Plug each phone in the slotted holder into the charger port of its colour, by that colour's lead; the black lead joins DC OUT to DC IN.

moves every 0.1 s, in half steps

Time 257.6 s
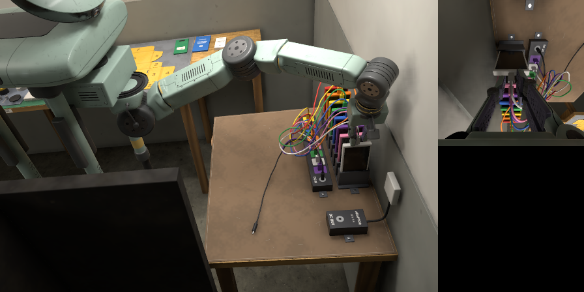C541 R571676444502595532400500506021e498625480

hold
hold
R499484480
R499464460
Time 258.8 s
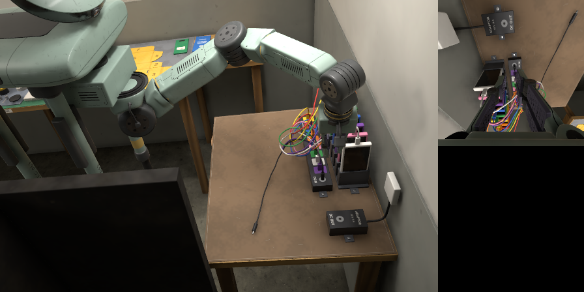C541 R547671428503598522401500516021e494617487

R405564483487510505500e498520567
R406564482487510505500e502536563
R409564483487510505500e503538553
R411564482488510504500
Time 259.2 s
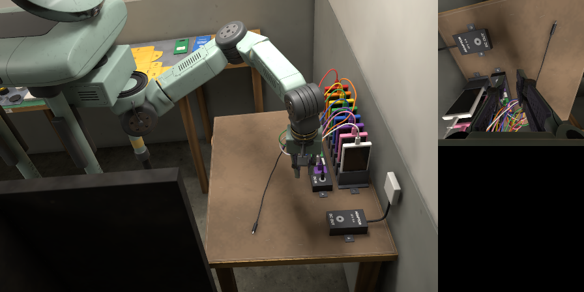C541 R528684425503599513403500524021e494623500

R409564483488510504500
R409566483488510504500
R409566483488510504500
R414564483489510506500
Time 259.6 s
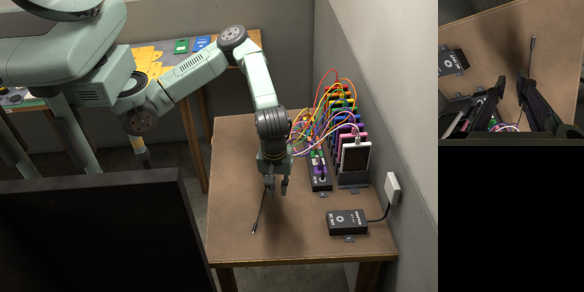C541 R509697421502600506405500531021e494628506

R422558485491508505500
R434550488492506502500
R452536492495504503500
R467524493496504502500
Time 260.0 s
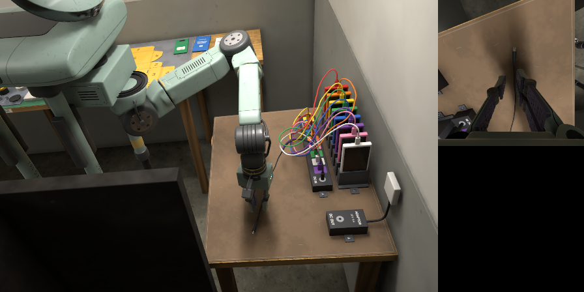C541 R497707418501600501406500535021e495633508

R485512497
hold
R500500500
hold
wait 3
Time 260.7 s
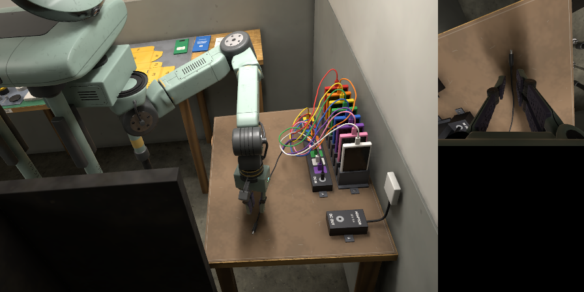C541 R496708418500600500406500535021e495634507

R495518487
R489536476498500501500
R489546476
R494544485500502500500
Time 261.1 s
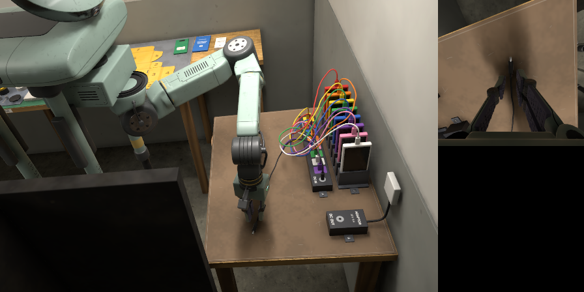C541 R494714414500600500407500535021e497637504

R497536495
R500524500
R500516500
R500510500
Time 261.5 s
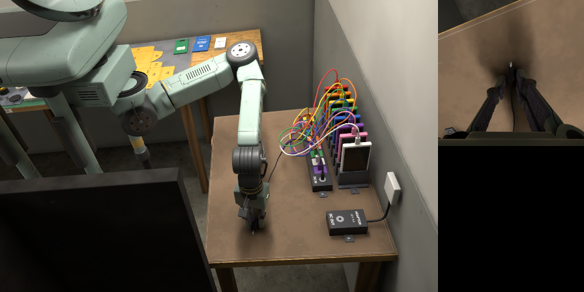C541 R494720414500600500407500536021e499640502

hold
hold
R500500500500500500479
hold
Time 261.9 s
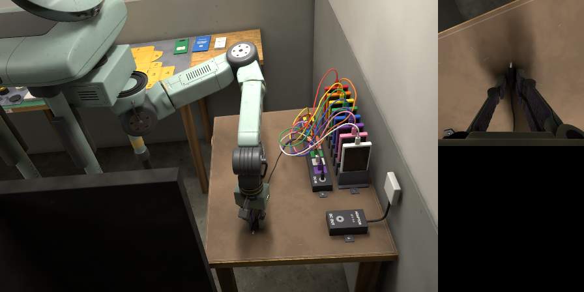C541 R494720414500600500407500536017e499640502

hold
hold
hold
hold
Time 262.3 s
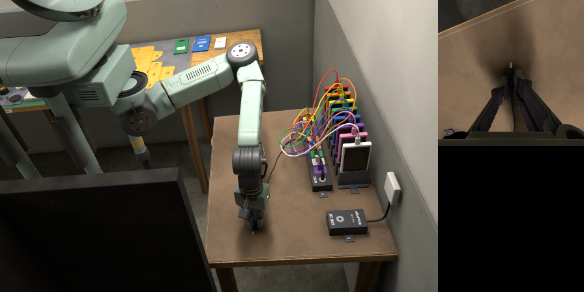C541 R494720414500600500407500536010e499640502

hold
hold
hold
hold
R499476503506496499500
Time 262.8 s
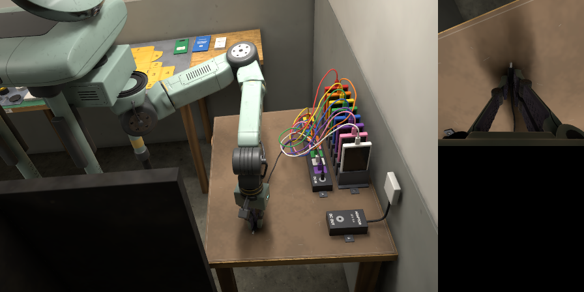C541 R494720414500600500407500536009e499640502

R502452508516494496500
R518434513525490496500
R535434515531488495500
R561450517533488494500
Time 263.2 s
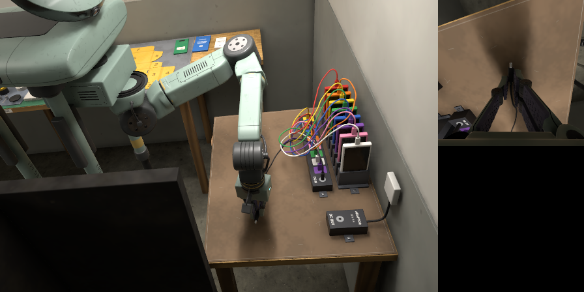C541 R497708416502599516405498530009e498630495

R584470516535488493500
R600488517533486494500
R606496516532488492500
R608500515531490490500
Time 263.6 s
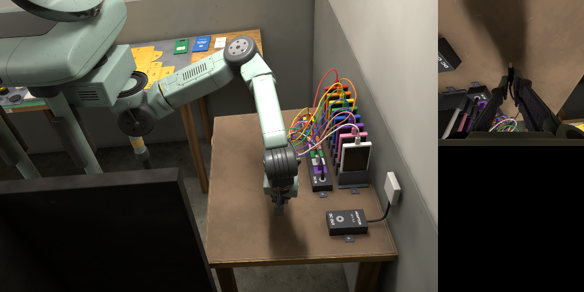C541 R517704420504592539402495520009e499627483

R606500516529490491500
R606500516529490491500
R606502516529490491500
R589510504529490491500
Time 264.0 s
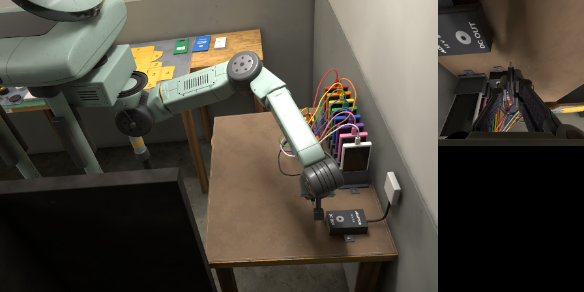C541 R539704423504582557401497511009e500632467

R569520497527490492500
R539526488521494493500
R519526485515498494500
R505518484507500496500
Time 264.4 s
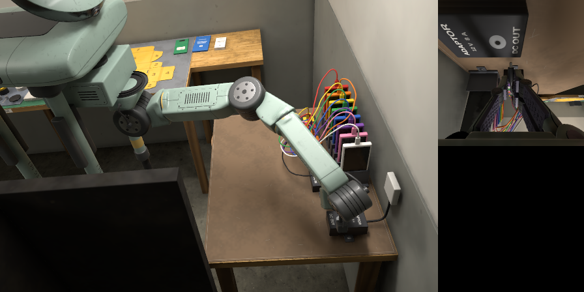C541 R548708421503572570400500505009e500641452

R499508482500500500500
R500498484488500499500
R499492485478500501500
R500490487471500502500
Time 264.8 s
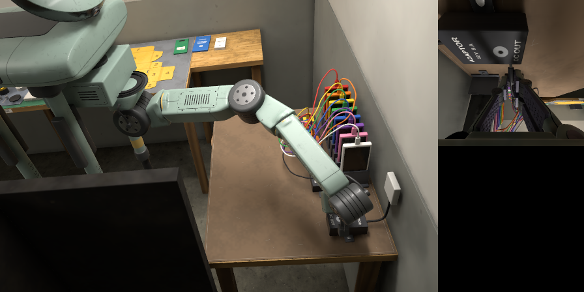C541 R548708418503576565400500505009e500641452

R499490482470500503500
R499494480470500503500
R499496480469502501500
R498498483469502501500
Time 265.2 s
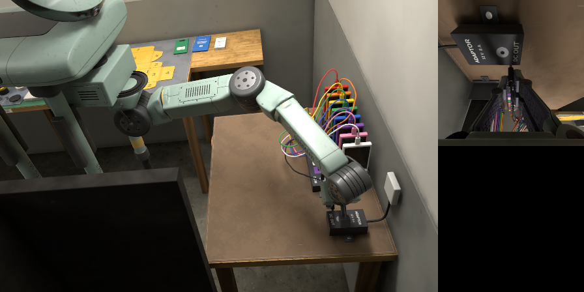C541 R548707416502587549400500505010e501637461

R498496483471500502500
R498498488480500501500
hold
R498498496
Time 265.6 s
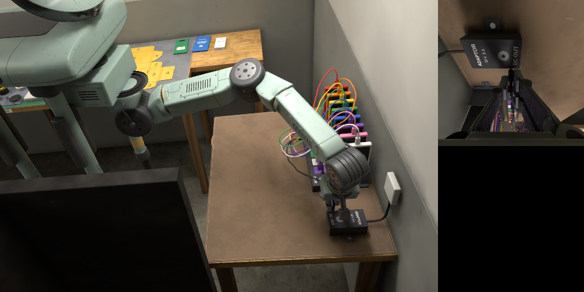C541 R548706414502593538400500505010e501636468

R499494503
R498484505
R499476507
R500482504
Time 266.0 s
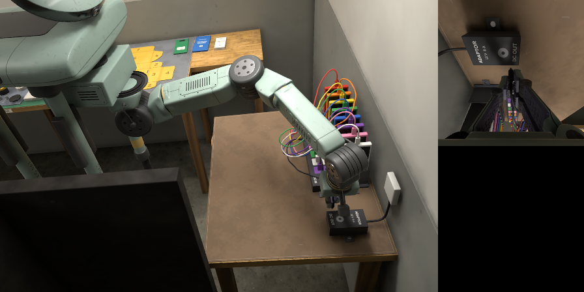C541 R548703415502593537400500505010e501634470

R501492502
hold
hold
R508494485498500501500
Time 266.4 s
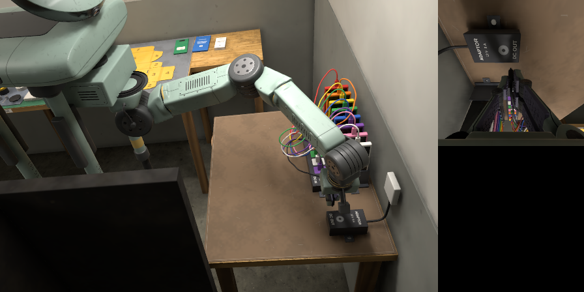C541 R548702415502593537400500505010e501633470

R515490469496500500500
R516492462496500500500
R512498468496500500500
R506502478
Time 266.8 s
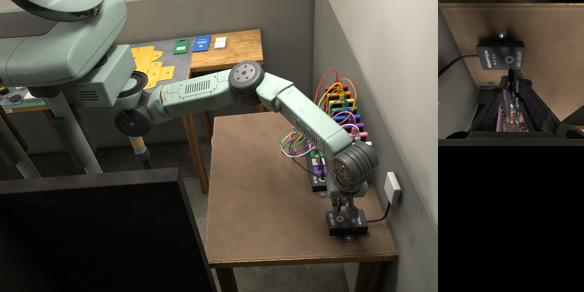C541 R551701409501594534400499505010e501635463

R504506486
R501506493499500498500
R501504497
hold
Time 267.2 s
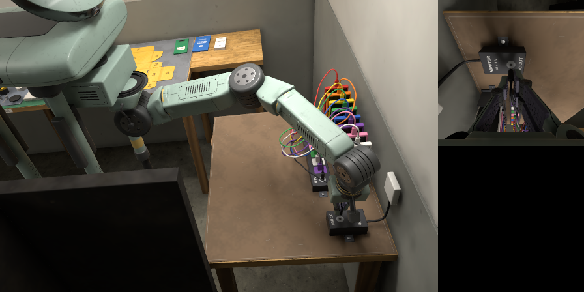C541 R552702407502594533400500505010e501636461

hold
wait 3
R499502498
R499508498
R499512498
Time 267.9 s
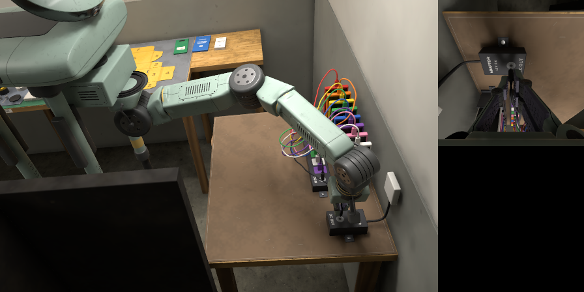C541 R552703407502594533400500505010e501636461

R499512498501502502500
R499510498
R499510498500500500500
R500512500
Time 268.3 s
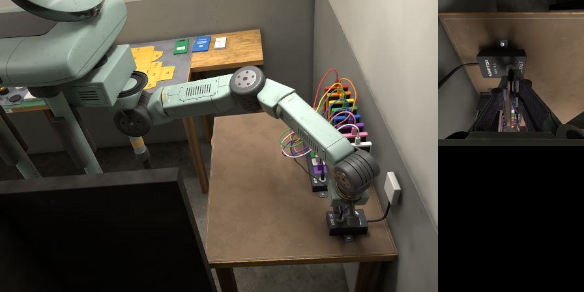C541 R551705406501594533400500505009e501638461

R500512500
R500514500
R500518500
R500522500
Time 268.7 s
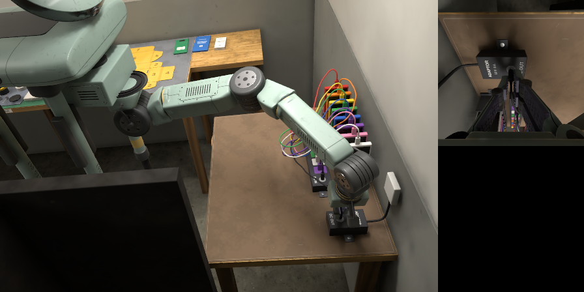C541 R551706406502594534400500505009e501638461

R500526500
R500528500
R500532500
hold
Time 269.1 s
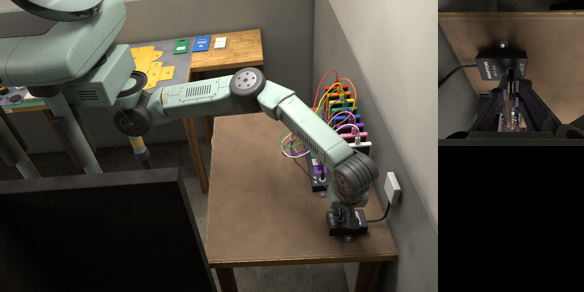C541 R551707406502594534400500505009e501639461

hold
R500514500499500503511
R500504500
R500498500500500500500
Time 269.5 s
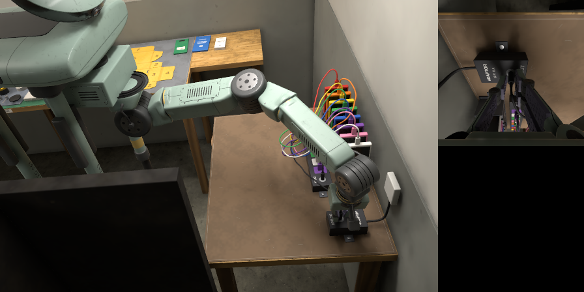C541 R552708406501594533400499505020e501640461

hold
R498496501
hold
R500500500
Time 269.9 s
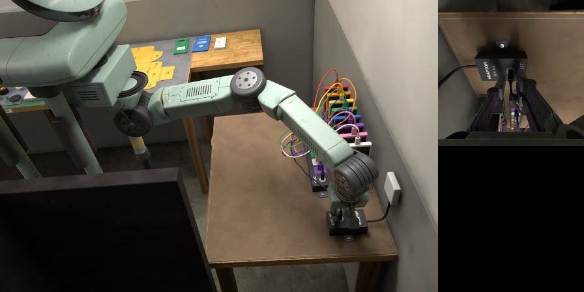C541 R551707406502594533400500505021e501639461

hold
hold
hold
R499486480
R499466460
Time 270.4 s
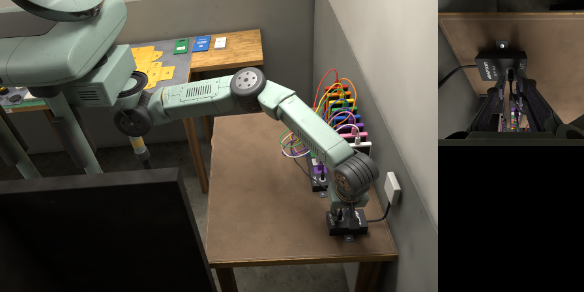C541 R551706405501594533400500505021e501639460

R497438452
R494420460500500500519
R477412483496500500500
R456424508489500501500
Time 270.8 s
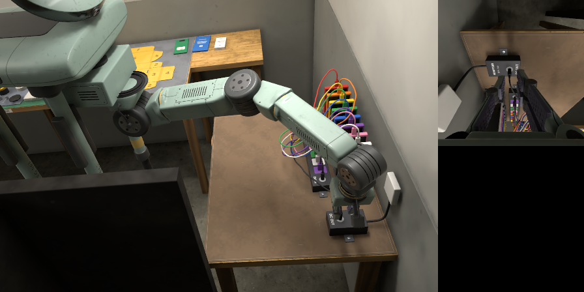C541 R549691397501595532400500505026e498633453

R438444533485500501500
R423460546482500501500
R416470554480500501500
R416472554480500501500
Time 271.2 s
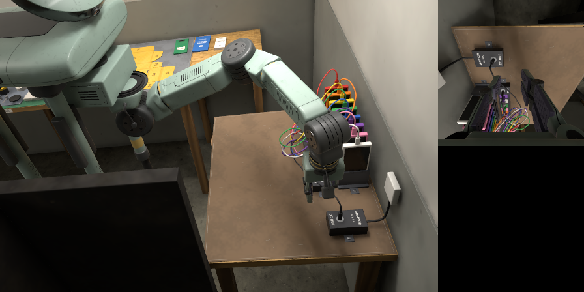C541 R534681406502598520400501506040e498622476

R416472554481500503500e484490618
R415472553480500504500e484510613
R425476550482498505500e481512599
R432478543484498504500
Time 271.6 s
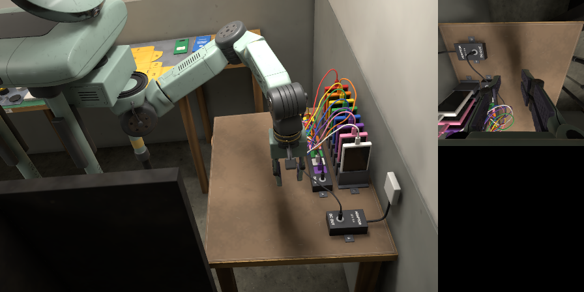C541 R517676416501600506400501506040e494621500

R449484532488500504500
R463490524492500502500
R480496513
R491498505499500503500
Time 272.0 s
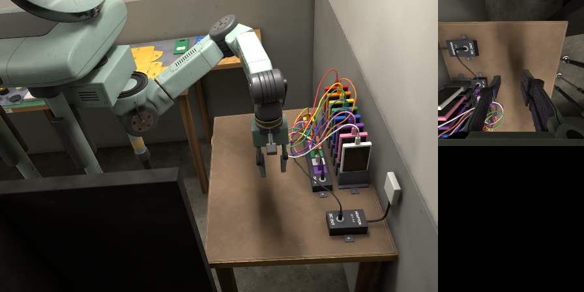C541 R509673421501600500400501505040e490621509

hold
hold
hold
hold
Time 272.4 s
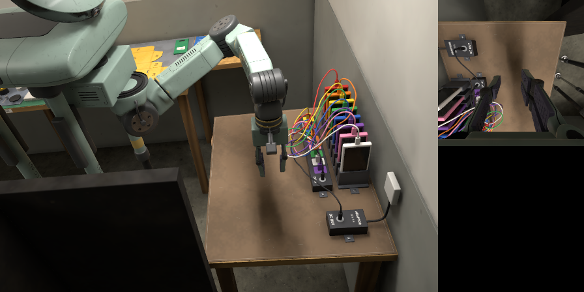C541 R509673421500600500400500506040e490621509

hold
hold
hold
hold
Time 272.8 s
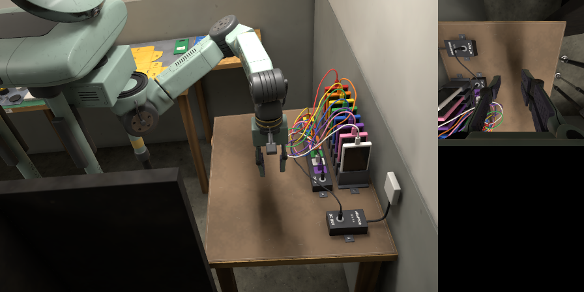C541 R509673421500600500400500506040e490621509

hold
hold
hold
hold
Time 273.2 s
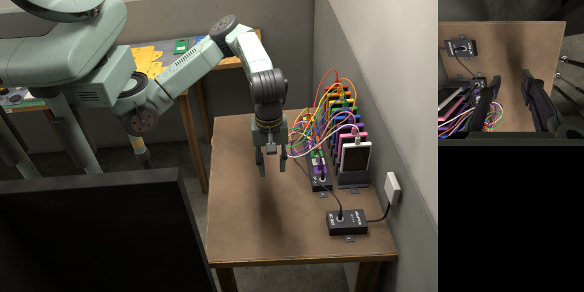C541 R509673421500600500400500506040e490621509

done
